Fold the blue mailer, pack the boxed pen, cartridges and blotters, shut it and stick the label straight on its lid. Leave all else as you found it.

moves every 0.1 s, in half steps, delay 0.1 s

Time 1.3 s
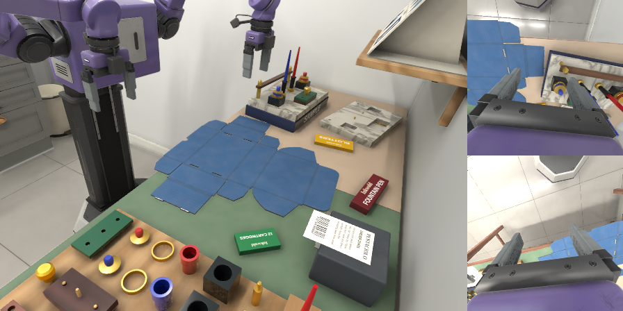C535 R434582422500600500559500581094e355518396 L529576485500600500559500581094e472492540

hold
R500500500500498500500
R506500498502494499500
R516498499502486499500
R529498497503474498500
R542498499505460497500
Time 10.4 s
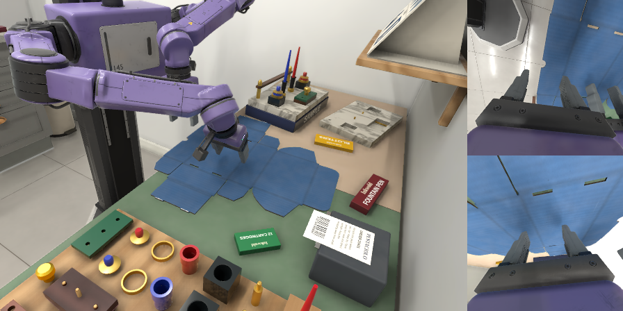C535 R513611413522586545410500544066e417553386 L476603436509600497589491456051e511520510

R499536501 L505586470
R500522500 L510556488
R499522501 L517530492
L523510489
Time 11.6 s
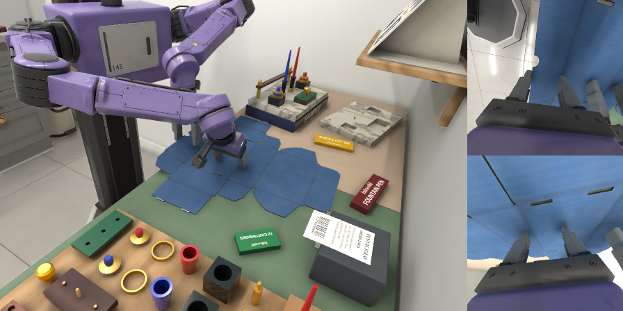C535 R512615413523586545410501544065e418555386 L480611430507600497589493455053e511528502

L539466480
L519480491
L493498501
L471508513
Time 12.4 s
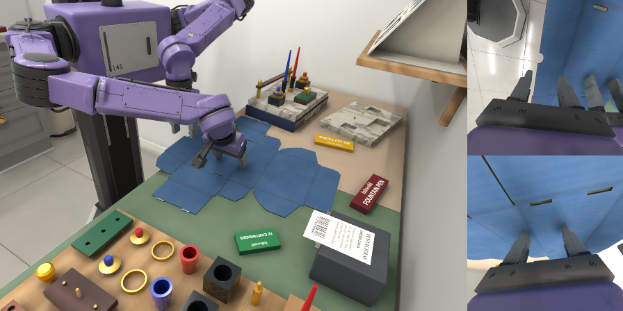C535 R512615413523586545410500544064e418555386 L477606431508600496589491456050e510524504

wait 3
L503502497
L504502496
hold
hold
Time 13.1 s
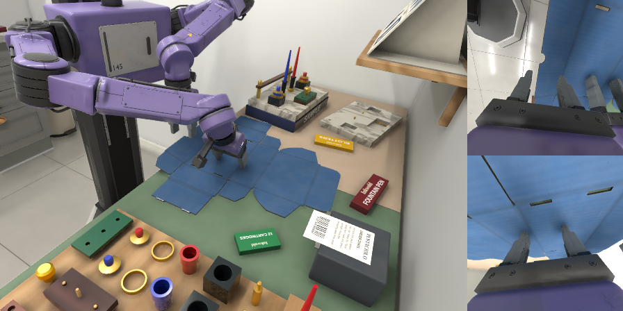C535 R512615413523586545410500544064e418555386 L477606431508600496589491456050e509524503

hold
L511512514e512506513
L519522529e522510523
L528534548e533514538
L534538556
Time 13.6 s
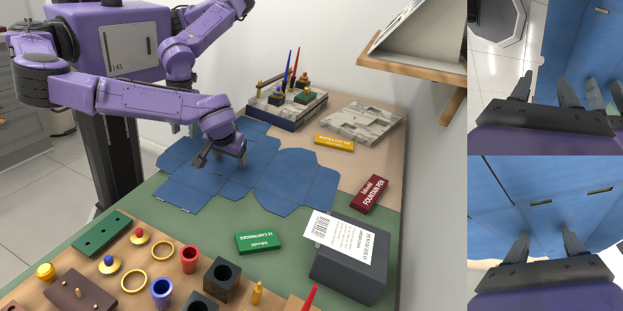C535 R512615413523586545410500544064e418555386 L478608433508600496589491456050e511525505

L535538558
L532534549
L533522526
L532508505501500501500
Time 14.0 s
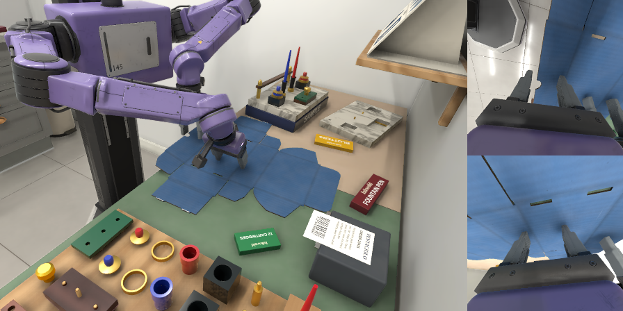C535 R512615413522586545410500544064e417555386 L483614442508600496589491456050e516527512

L530490491
L529474487
L536458483e501492513
L547450477e502492514
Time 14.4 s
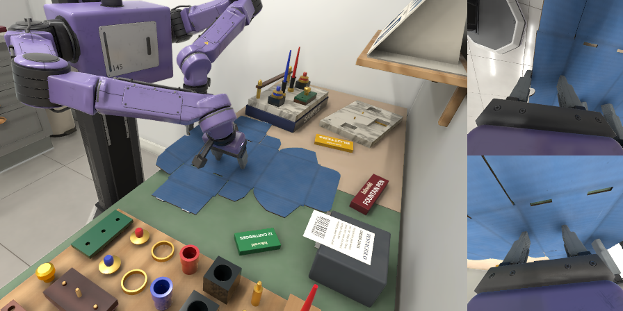C535 R513615413523586545410500544064e418555386 L487613443507600496589492456052e517527515

L563452468e502496511
L578462463e504502504
L588480456e504514496
L590498456e506522489
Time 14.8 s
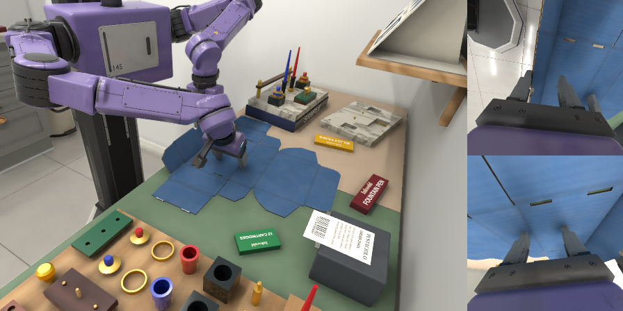C535 R513615413523586545410500544064e418555386 L495605439507600497589492456051e518526517

L582518459e506530483
L570528467e506532483
L537512487
L504484507
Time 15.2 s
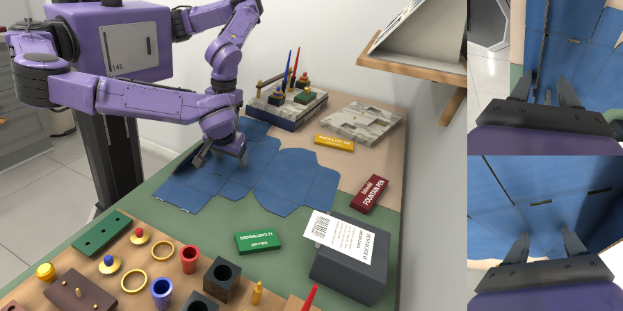C535 R513615413523586545410500544064e418555386 L507606433507600497589492456051e519530514

L475456529
L458444548
L447452575e501454562
L442466596500500500511e505460578
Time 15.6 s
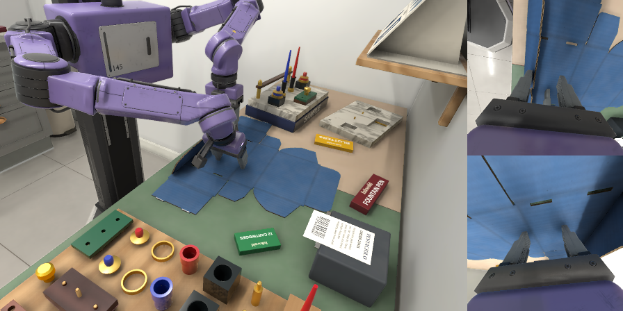C535 R513615413523586545410500544064e418555386 L505601436507600496589492456051e519526518

L439478613e507468587
L440484614501500501520e503472588
L447490602e501478576
L459494579503500500506e498484559
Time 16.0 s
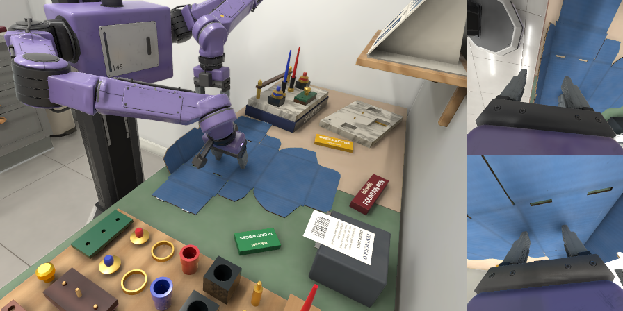C535 R513615413523586545410500544065e418555386 L495596453508600495589491456070e520520532

L476496550
hold
hold
hold
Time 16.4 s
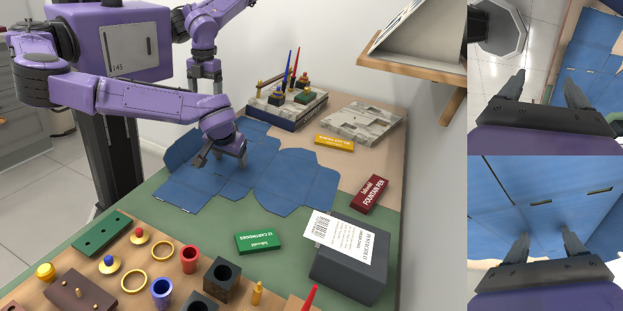C535 R513615413523586545410500544065e418555386 L490595464508600496589491456076e519518539

L501502499
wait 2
L499506523503500506500
L494516547504500510500
L492542568507500513500
